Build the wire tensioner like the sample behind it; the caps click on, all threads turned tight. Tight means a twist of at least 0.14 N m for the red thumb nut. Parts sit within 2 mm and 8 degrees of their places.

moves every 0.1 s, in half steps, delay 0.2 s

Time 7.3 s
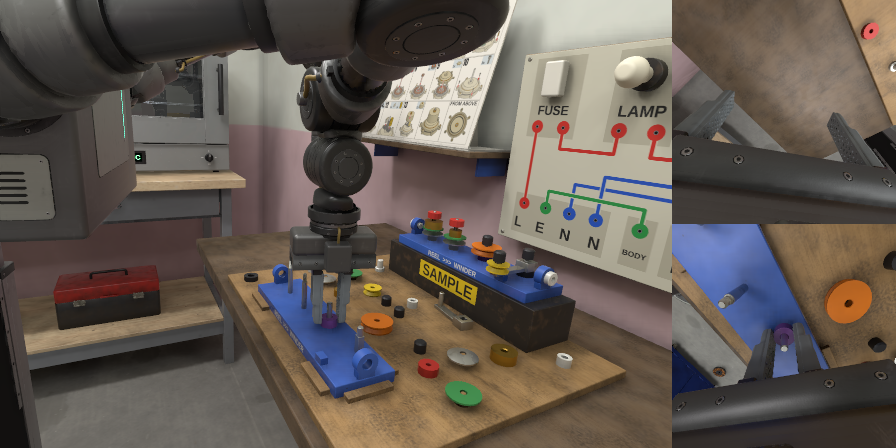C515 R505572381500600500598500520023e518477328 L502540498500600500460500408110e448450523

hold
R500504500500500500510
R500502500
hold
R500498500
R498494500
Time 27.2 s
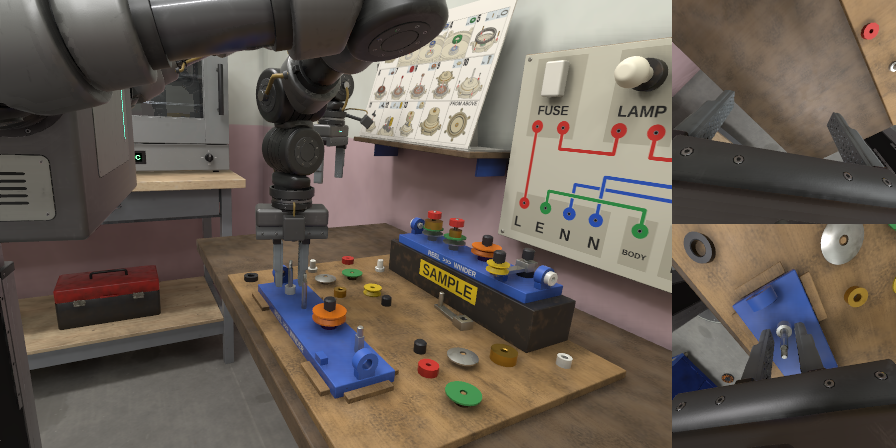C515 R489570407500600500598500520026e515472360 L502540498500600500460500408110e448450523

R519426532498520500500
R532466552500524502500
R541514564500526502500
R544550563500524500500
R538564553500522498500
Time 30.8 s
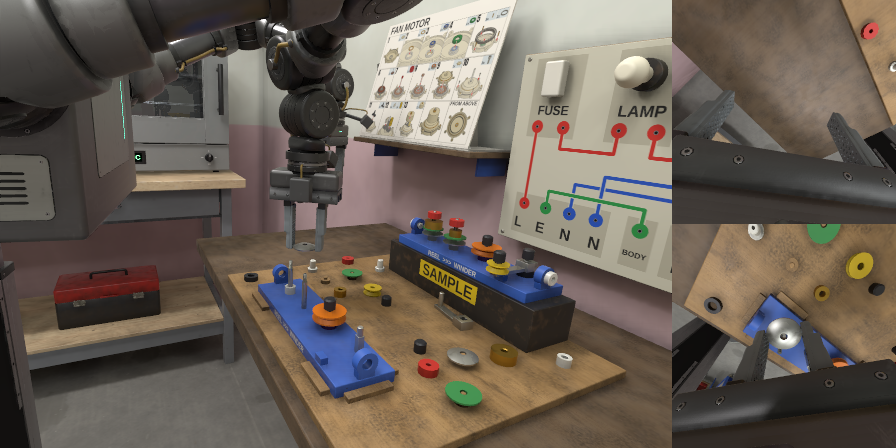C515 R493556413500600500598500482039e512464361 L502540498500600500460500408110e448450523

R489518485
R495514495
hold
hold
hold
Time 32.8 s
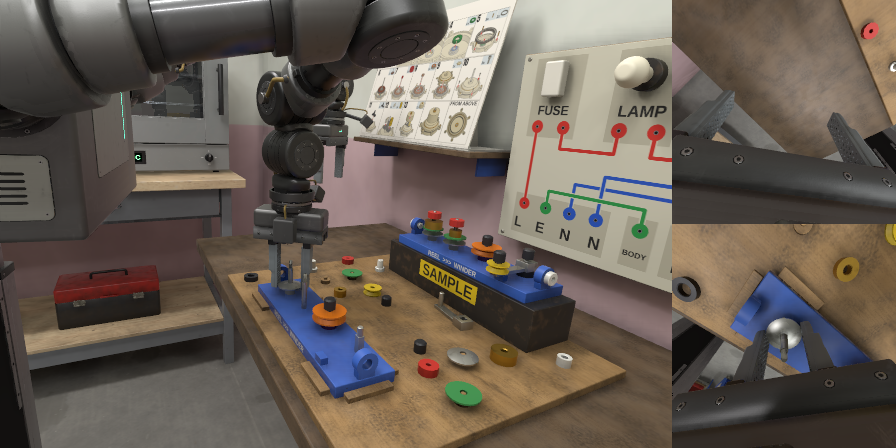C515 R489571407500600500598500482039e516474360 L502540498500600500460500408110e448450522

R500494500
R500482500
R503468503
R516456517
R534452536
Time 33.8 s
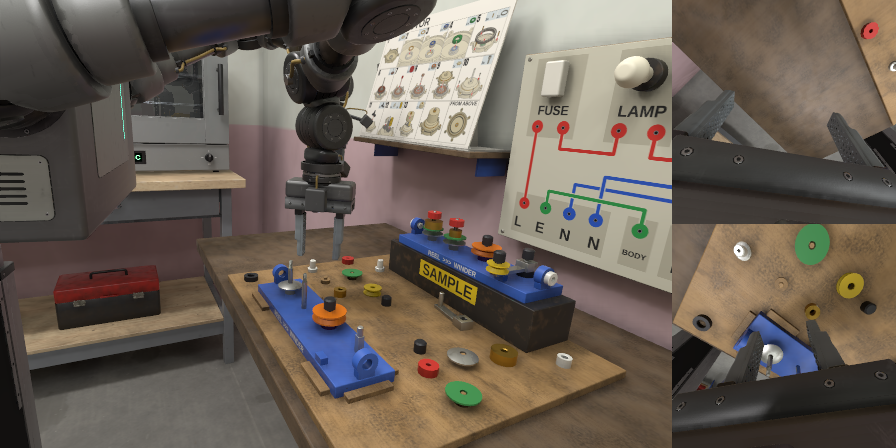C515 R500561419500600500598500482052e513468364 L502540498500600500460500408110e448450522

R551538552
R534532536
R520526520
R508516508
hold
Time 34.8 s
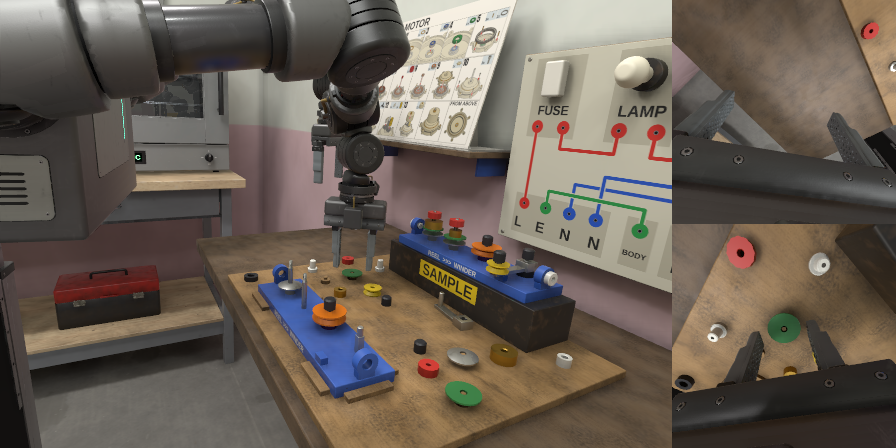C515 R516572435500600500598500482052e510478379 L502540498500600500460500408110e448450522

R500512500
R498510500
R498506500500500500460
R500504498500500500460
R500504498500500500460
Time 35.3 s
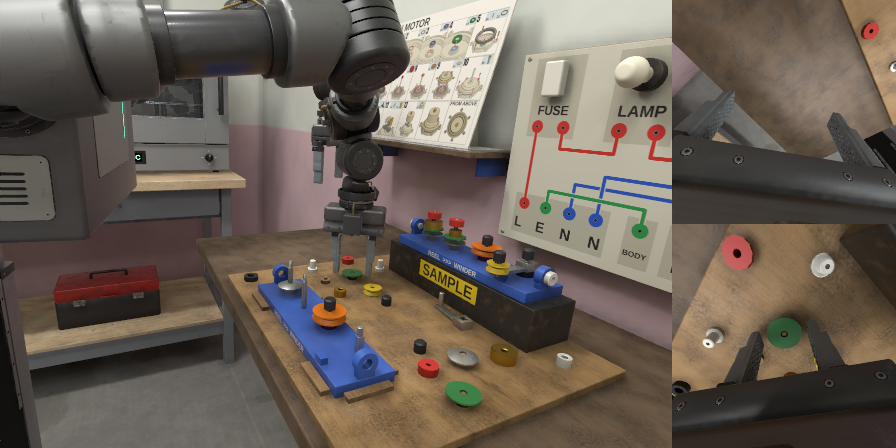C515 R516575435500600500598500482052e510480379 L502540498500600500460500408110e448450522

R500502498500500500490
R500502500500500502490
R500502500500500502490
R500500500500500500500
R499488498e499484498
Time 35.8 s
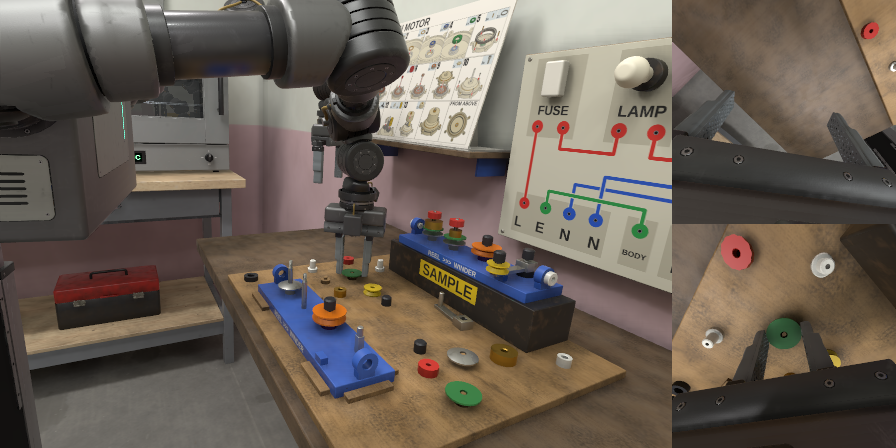C515 R516575435500600500598500482039e510480379 L502540498500600500460500408110e448450523

R495472495
R479458478
R461452459
R446450443
R436452434
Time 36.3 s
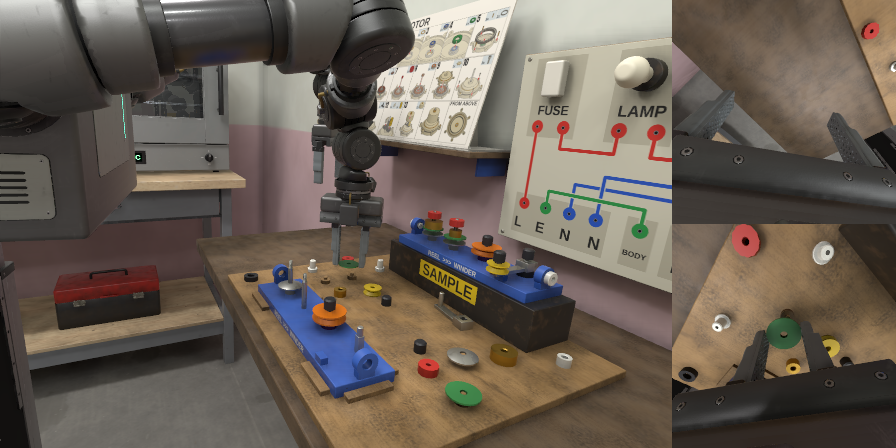C515 R513568432500600500598500482039e510475377 L502540499500600500460500408110e448450523

R433456429
R433462431
R436472434
R446484443e501480465
R462500461e501492482
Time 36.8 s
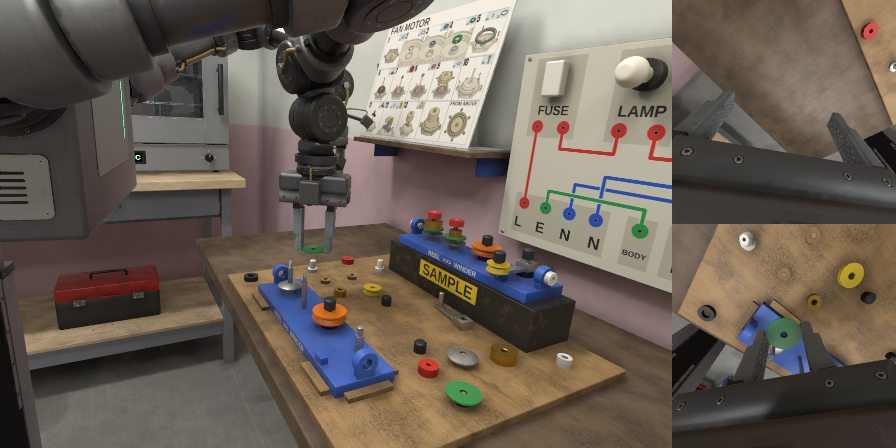C515 R496557415501600501598499482039e513466361 L502540498500600500460500408110e448450523

R478512480e503504495
R492512492
hold
hold
hold
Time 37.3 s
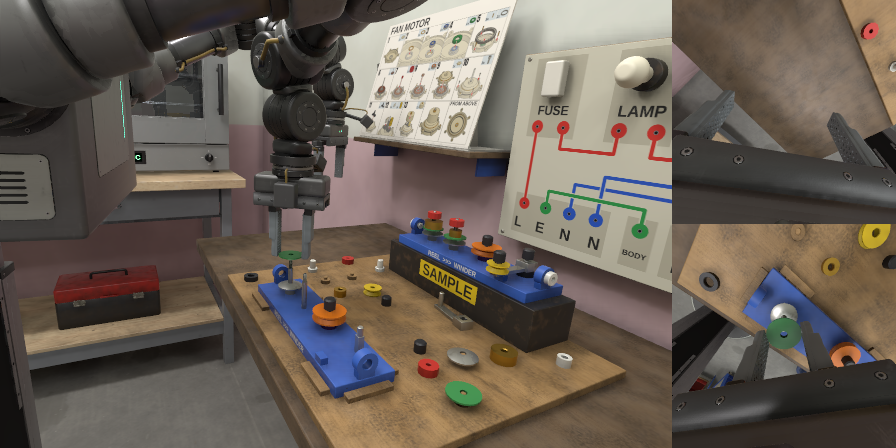C515 R489558407500600500598500482039e513464357 L502540499500600500460500408110e448450523

R498506500
R500512500
R500520500
R500524500
R500530500
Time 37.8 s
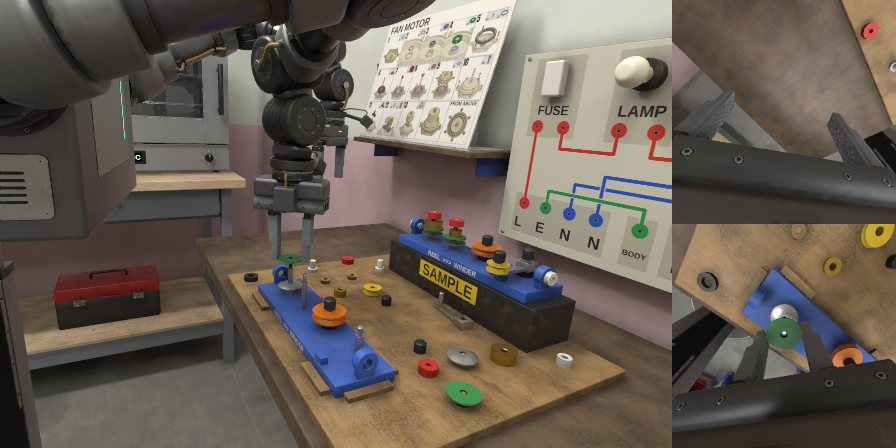C515 R489559407500600500598500482039e514465357 L502540498500600500460500408110e448450523

R498532500
R498526500
R500520500
R500516500
R498510500
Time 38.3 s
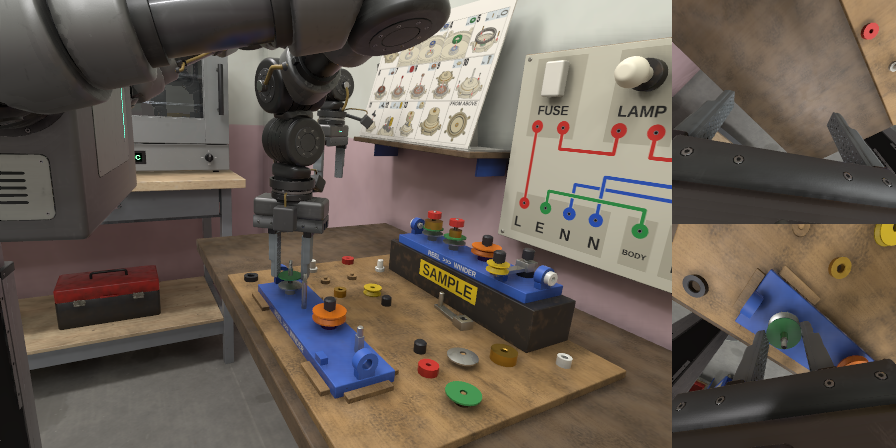C515 R489567407500600500598500482039e515471359 L502540498500600500460500408110e448450523

hold
hold
hold
R500502500500500500510
hold
R500500500
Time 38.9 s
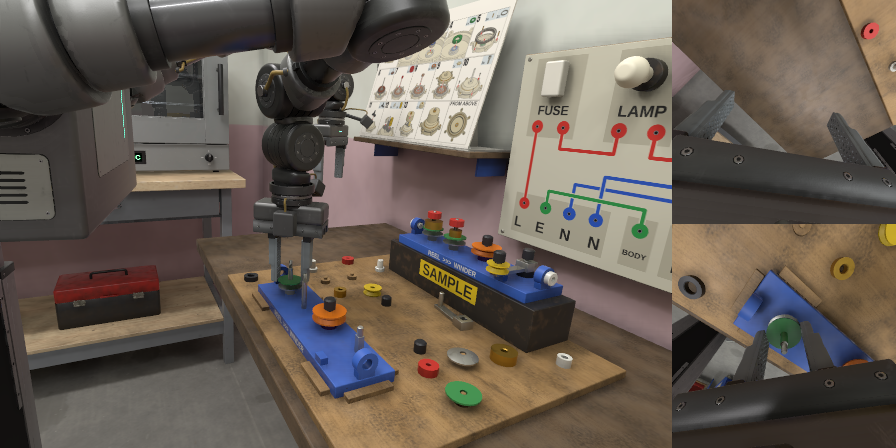C515 R489568407500600500598500482039e515473359 L502540498500600500460500408110e448450523

R500494500
R498480500
R498466501
R492444508
R481432518500500500488
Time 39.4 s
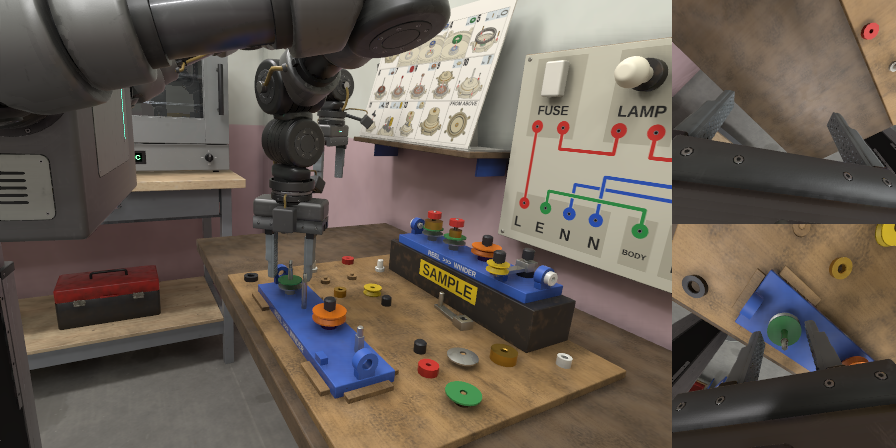C515 R489566407500600500598500482049e515472359 L502540498500600500460500408110e448450523

R459452539e475456543
R441486561e469482579
R435526570
R440554565
R452566550
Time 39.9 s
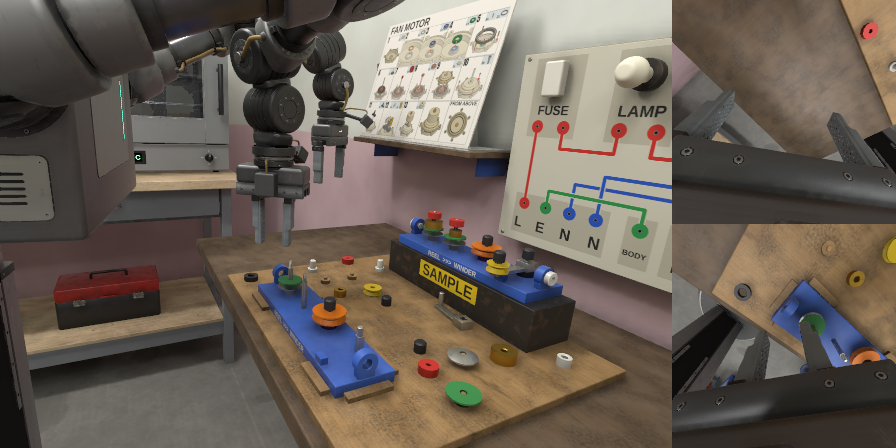C515 R479556418501600500598499482037e510462368 L502540498500600500460500408110e448450522

R464564534
R479550519
R489534510
R497518505
hold
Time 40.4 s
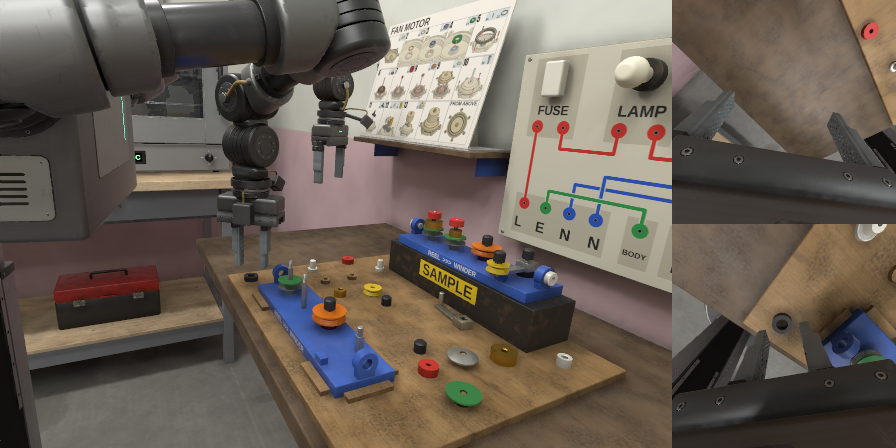C515 R469571428500600500598500481037e505475387 L502540498500600500460500408110e448450522

R500500498
hold
hold
hold
R500508500
R500516500
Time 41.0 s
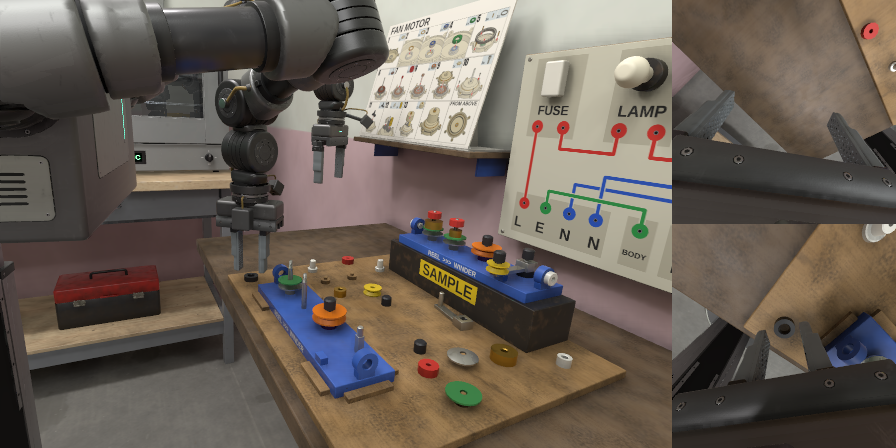C515 R468573428500600500598500482037e505477388 L502540498500600500460500408110e448450522

R500516500500500502500
R500512500500500502464
R500508498
hold
hold
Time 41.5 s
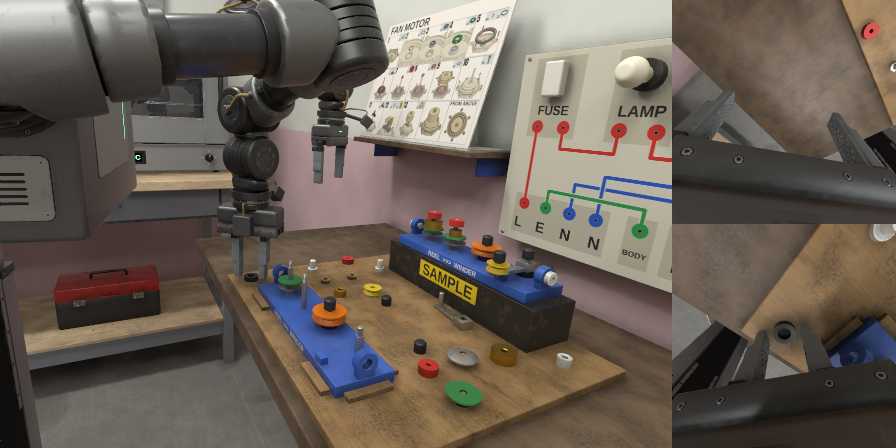C515 R468576428500600500598500482037e505480388 L502540498500600500460500408110e448450522

R500500500
hold
R500498500
R500486500
R503468497
R510448486
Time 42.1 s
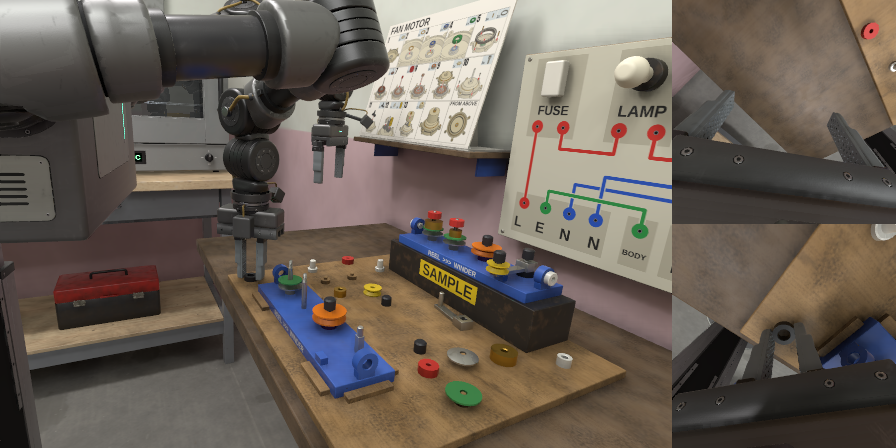C515 R468576428499600500598500482025e505480388 L502540498500600500460500408110e448450522

R519436474
R532434455e514438437
R545438435
R554450425
R558462420
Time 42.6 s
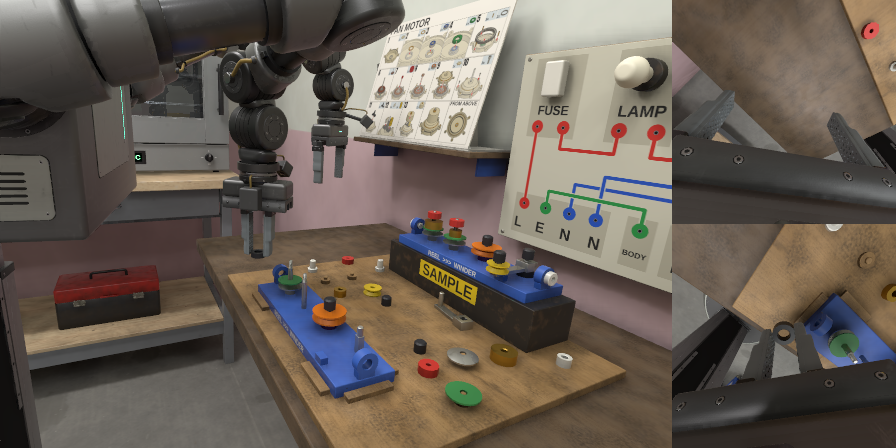C515 R474561421500600500598500482025e507468379 L502540499500600500460500408110e448450523

R561472416
R563480415
R563488415
R563494415e503498393
R561500414e495498398
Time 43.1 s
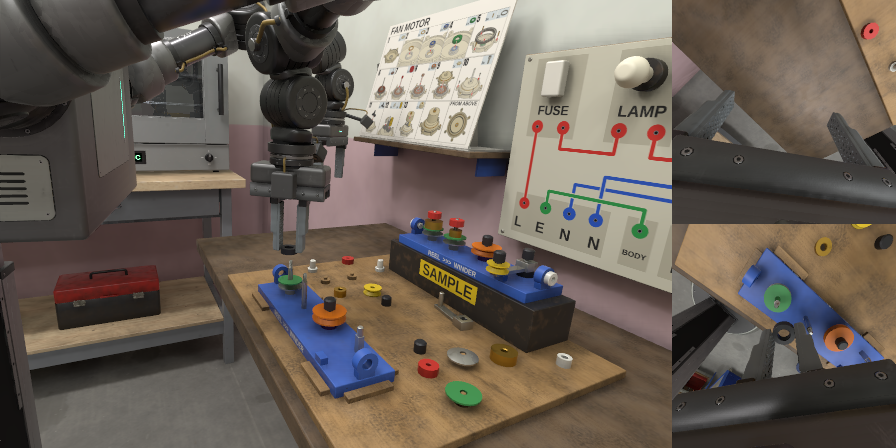C515 R490552399499600500598501482025e513461349 L502540498500600500460500408110e448450523

R561506414e487490404
R561514416e485498412
R560520420e488516417
R553530431e493528432
R541536446
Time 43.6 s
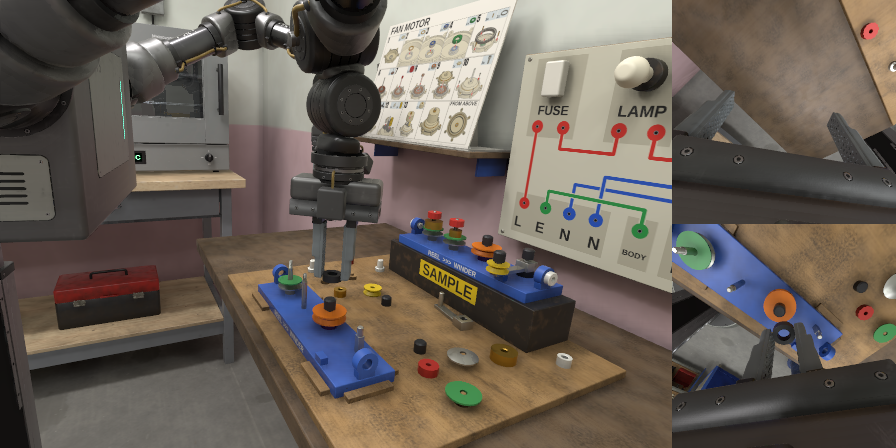C515 R507554375499600500598501482025e512460321 L502540498500600500460500408110e448450523

R525534467
R512526485
R503514497
R500504500
hold
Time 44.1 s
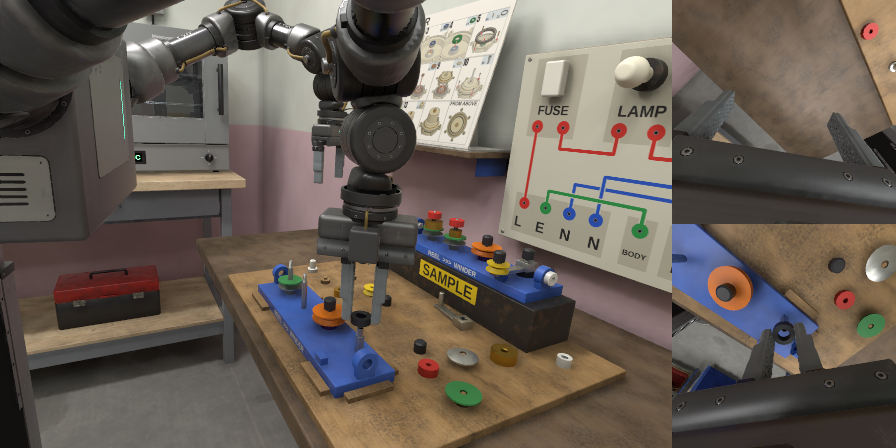C515 R515562365499600500598501482025e511468310 L502540498500600500460500408110e448450522

hold
R500502500
R500504500
R498510500
R498516500
R500524500
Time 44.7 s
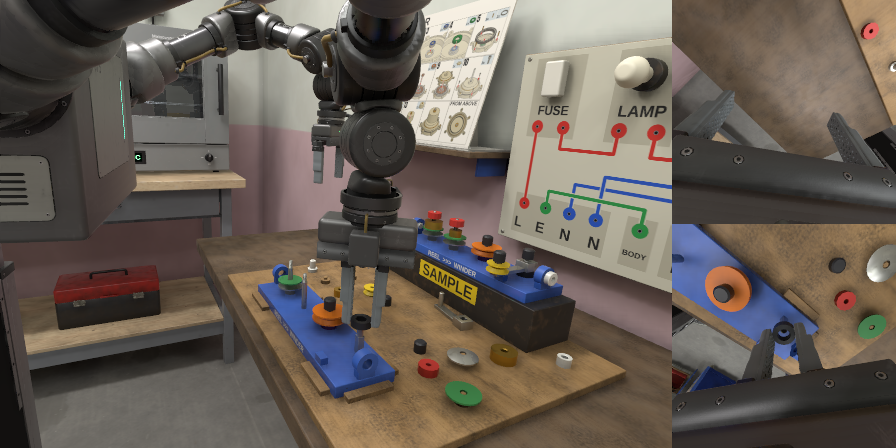C515 R515563365500600500598500482025e511468310 L502540498500600500460500408110e448450522

R500530500500500498500
R500532500
R500528500
R500518500
R498512500
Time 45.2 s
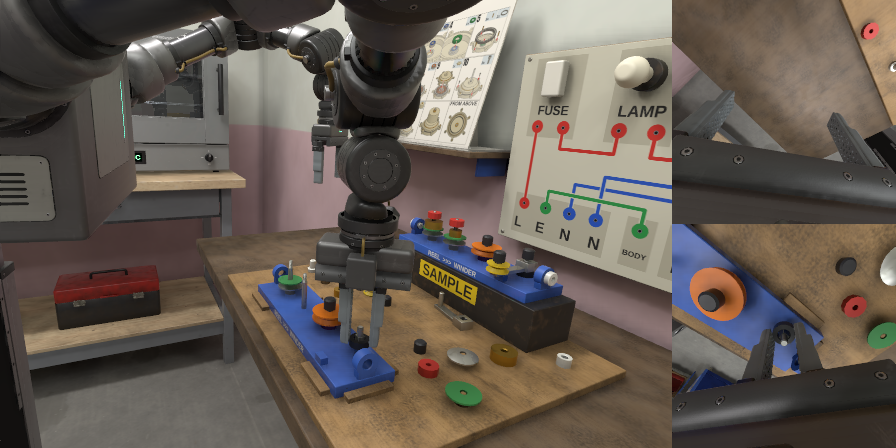C515 R515570365500600500598500482025e513473311 L502540498500600500460500408110e448450522

hold
hold
R500500500500500500510
R500500500500500500508
R500498500
R500494500
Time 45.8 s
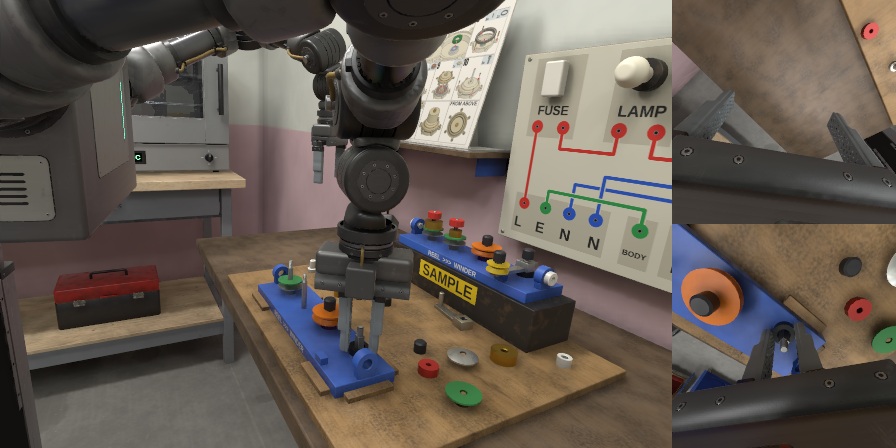C515 R515572365500600500598500482025e513475311 L502540498500600500460500408110e448450522

R500484502500502500500
R500472502500506498500
R505456503501514496500
R515446508504522493500e486458497
R530446520504532491500e490460506
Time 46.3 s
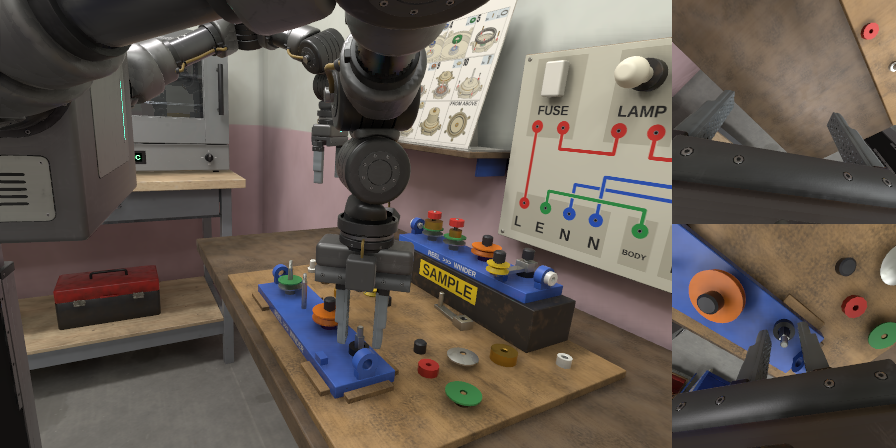C515 R515570365501600500598500480033e513473310 L502540498500600500460500408110e448450522

R546452530507538489500e496472516
R558470540509542488500
R564488541509544488500
R564504541509544488500
R566512542512544486500
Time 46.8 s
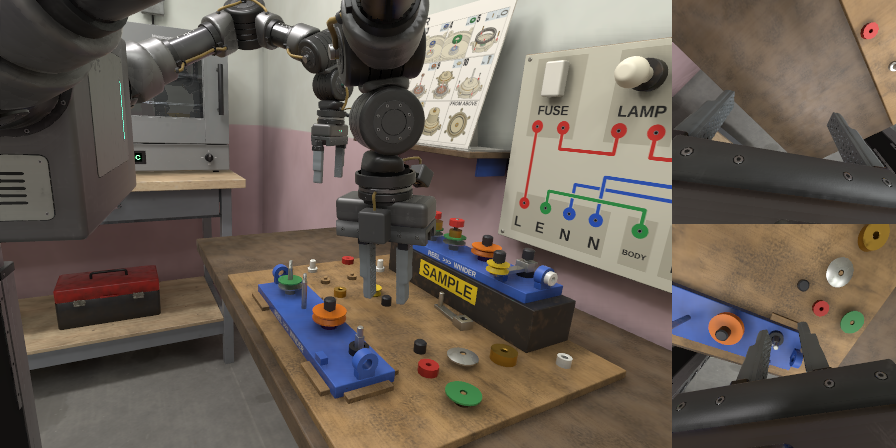C515 R523557370509600504589493454033e511465313 L502540498500600500460500408110e448450522

R564520541514544487500
R560524540516544487500
R560530540516540487500
R560534538516538487500e512530532
R553534534515532491500
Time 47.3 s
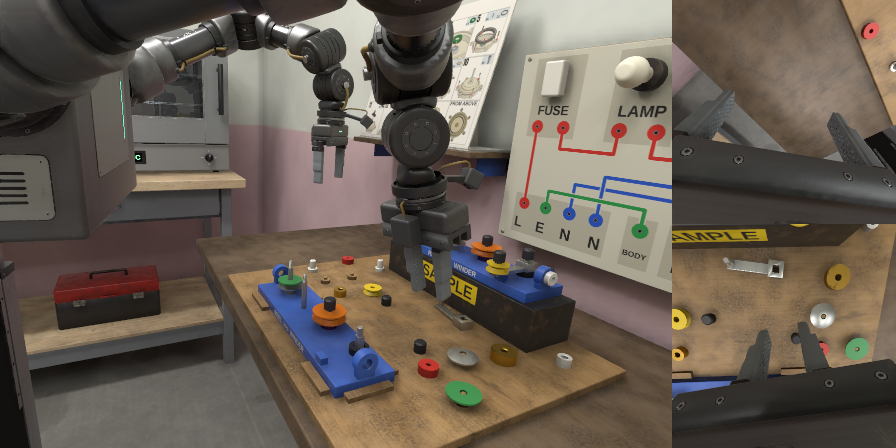C515 R542560383524597508558493419033e515471322 L502540498500600500460500408110e448450523

R543530527512524493500
R530526520508516494500
R518520511505510497500
R507512504502504499500
hold
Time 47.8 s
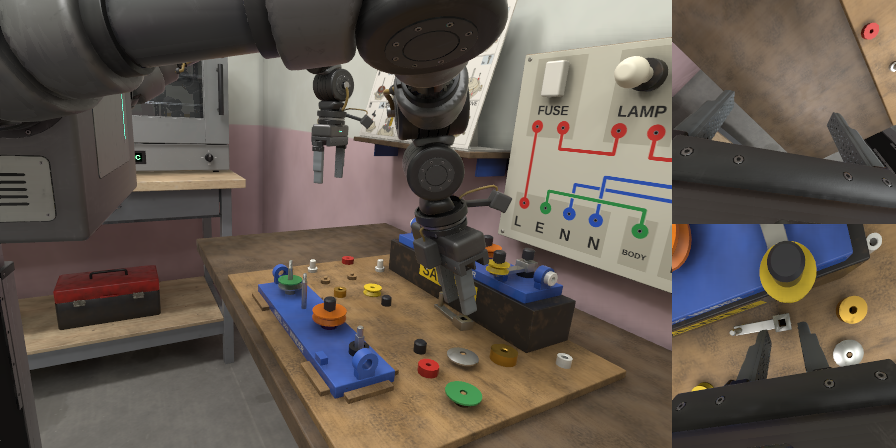C515 R555568391533594511534499406033e518479329 L502540499500600500460500408110e448450522

hold
hold
R500504502
R500510502
R500516500
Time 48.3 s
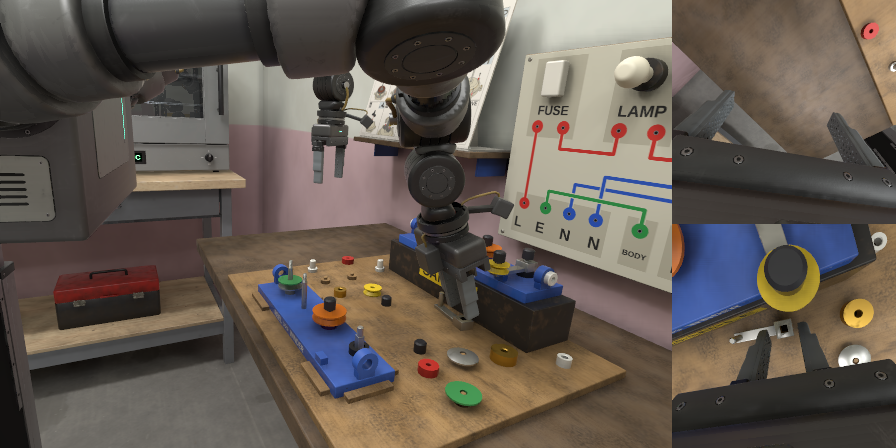C515 R556570392534593512532500405033e518480330 L502540498500600500460500408110e448450522

R500520500
R500518500
R500512500500500500467
R500506500
R500504500
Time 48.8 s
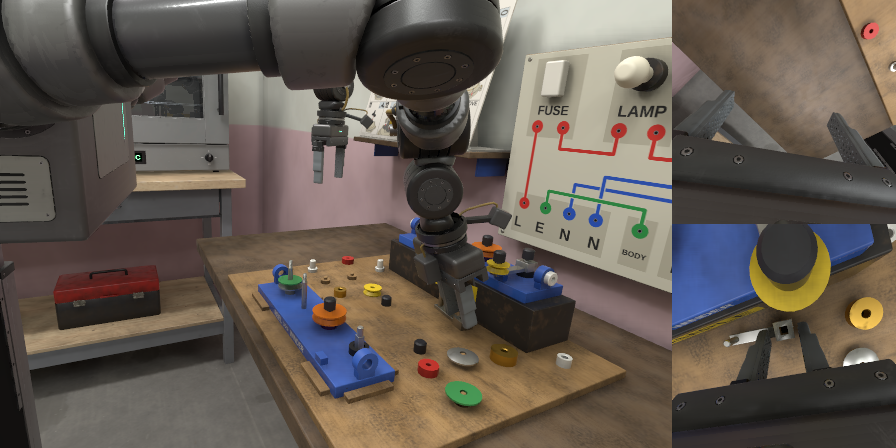C515 R556574392534593512532500405033e519483330 L502540498500600500460500408110e448450522

hold
hold
hold
R498500500500498500500
R495492497500494500500
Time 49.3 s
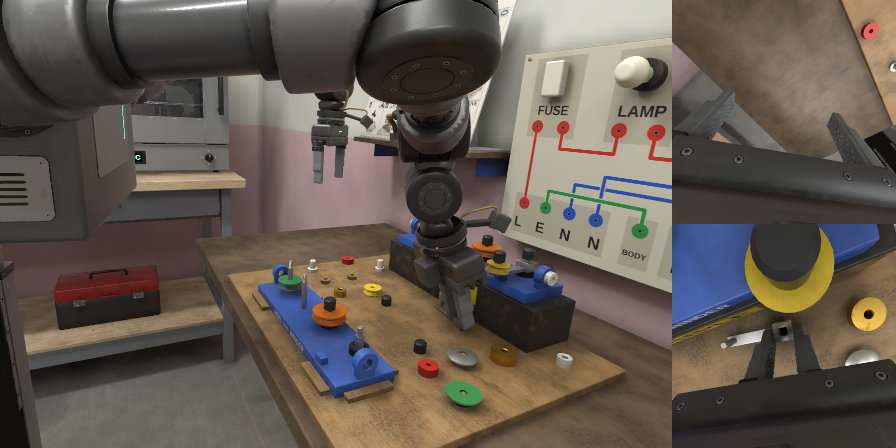C515 R556575392534593512532500405022e519484330 L502540498500600500460500408110e448450522

R489482493498490501500
R479474486495480505500
R466472479494466507500
R458474471494456507500
R455476468492448508500
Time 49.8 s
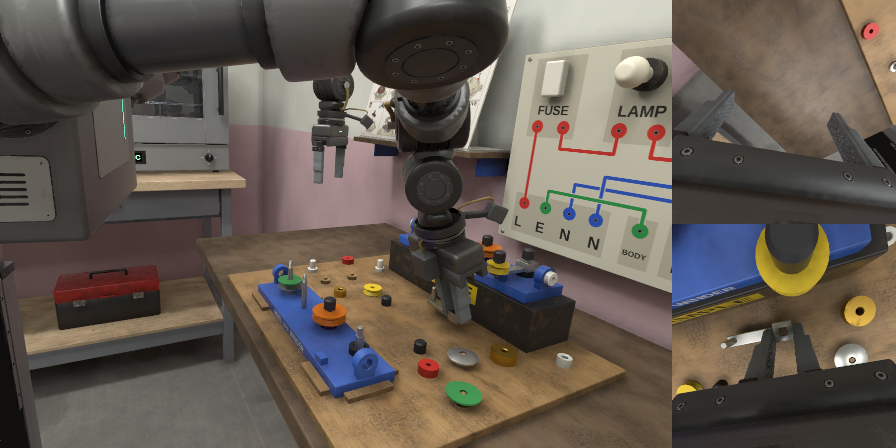C515 R553571390530594513544498410022e518481328 L502540499500600500460500408110e448450522

R455478468494442509500e485472455
R456478470496440507500
R456480472498440508500
R456482472499440506500
R456482470501440504500
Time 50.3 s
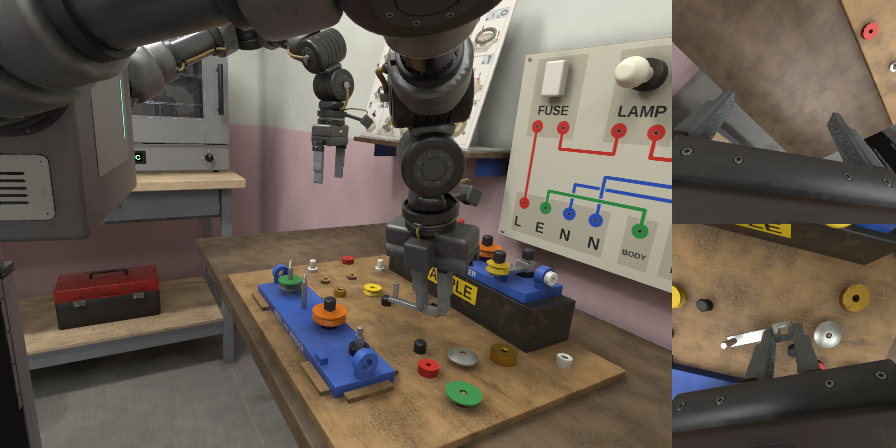C515 R540565381516597520583498444022e514474314 L502540498500600500460500408110e448450522

R457484468503440505500
R456486470505438503500
R454486470508440502500
R451488467510442502500e476496457
R451490467510444502500e476494457
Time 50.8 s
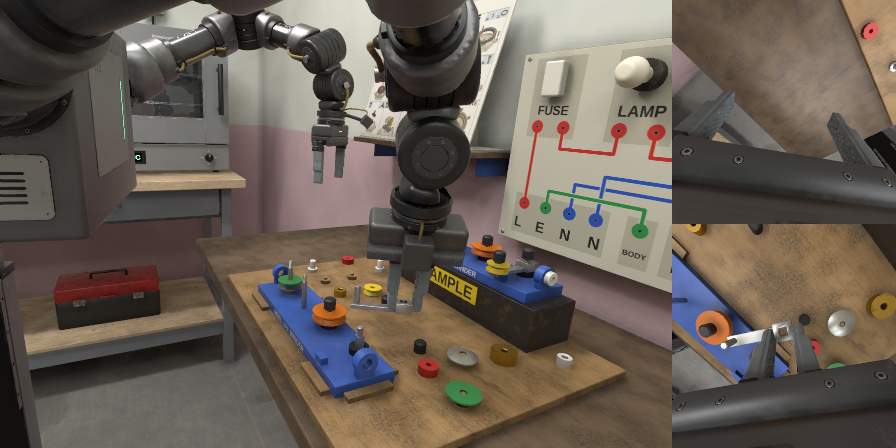C515 R528561373499596527600502498022e509472302 L502540498500600500460500408110e448450523

R454496470510454501500e478504464
R459502473508462500500e482508466
R472510480506474500500e488508481
R486514490504484501500e496506491
Re501510496
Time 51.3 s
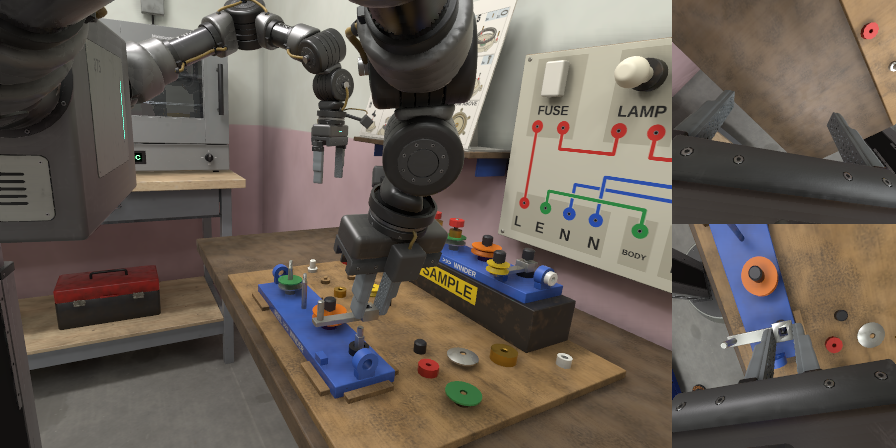C515 R516560365486594532591500541022e503473290 L502540498500600500460500408110e448450523

hold
R500500500
hold
R500500500
R500506500
R500512500
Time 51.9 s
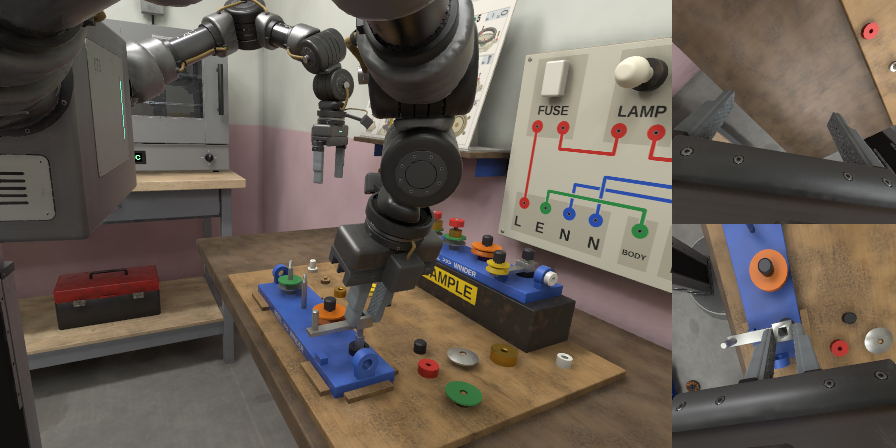C515 R515561364484593532589500545022e503474289 L502540498500600500460500408110e448450523

R500520500
R500524500500500498500
R500524500
R500522500
R500516500
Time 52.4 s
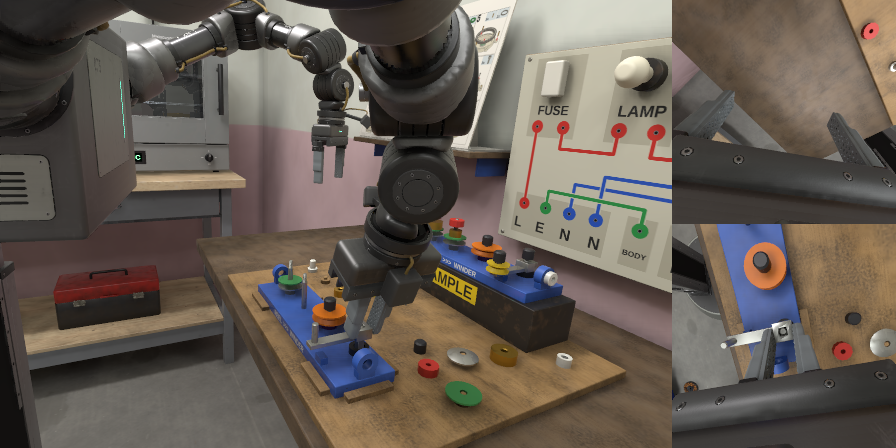C515 R515566364484593532589500545022e503477289 L502540498500600500460500408110e448450523

R500508502
hold
R500502500
hold
hold
R500500500500500500510
